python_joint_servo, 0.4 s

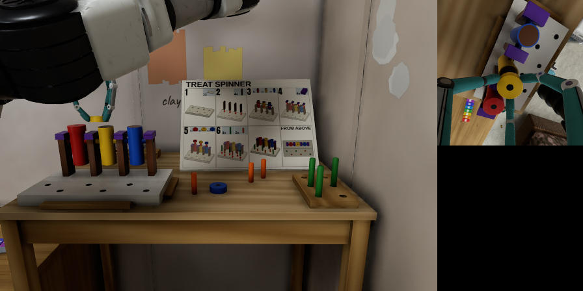R joints 122 37 -102 107 -61 92 68, 408 -71 181, -14 -1 -99, -99 0 14, 37, tips 0 -25 198, 21 13 199, -22 13 199. Torso joints 280. Camera -298 -439 287, 97 9 -24, 9 -100 -1
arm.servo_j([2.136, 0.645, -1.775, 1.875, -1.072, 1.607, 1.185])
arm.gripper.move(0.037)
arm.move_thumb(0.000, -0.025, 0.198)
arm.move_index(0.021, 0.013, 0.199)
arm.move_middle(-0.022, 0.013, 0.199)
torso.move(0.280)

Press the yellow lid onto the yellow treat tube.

arm.servo_j([2.128, 0.655, -1.786, 1.860, -1.095, 1.619, 1.160])
arm.gripper.move(0.022)
arm.move_thumb(0.000, -0.006, 0.193)
arm.move_index(-0.004, -0.002, 0.189)
arm.move_middle(0.004, -0.003, 0.188)
